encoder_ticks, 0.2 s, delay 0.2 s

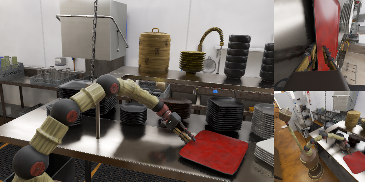R joints 40 42 17 62 -64 66 24, 480 -680 28, -43 -72 -55, -28 -47 84, 21. Torso joints 361. Camera -683 -453 643, 96 7 -28, 9 -100 4
2507,2528,2244,2754,1316,2799,2316,21,361

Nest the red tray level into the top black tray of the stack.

2508,2525,2246,2757,1313,2794,2322,0,361
